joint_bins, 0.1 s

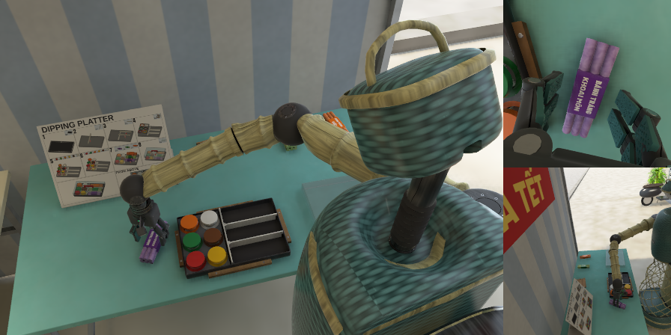R joints 83 -13 70 68 91 71 -63, 656 375 852, -1 0 -100, 57 83 0, 75. Torso joints 769. Base. Camera -215 349 2039, 63 -24 -74, -38 -92 -3

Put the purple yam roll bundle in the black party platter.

128 128 127 128 127 127 128 171 128 128 128 128
